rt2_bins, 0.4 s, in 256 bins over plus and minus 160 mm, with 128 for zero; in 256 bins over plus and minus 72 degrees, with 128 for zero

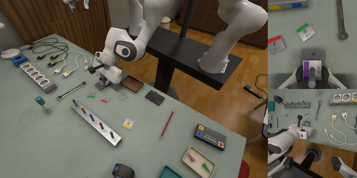R 620 -183 330, 25 37 -90, 24 -92 -31, 80. L 689 11 27, 50 0 -86, 0 -100 0, 39. Camera 919 492 539, -45 -47 -76, -71 70 -1

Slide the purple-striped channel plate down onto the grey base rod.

0 128 128 128 128 128 128 0 128 128 128 128 128 128 89
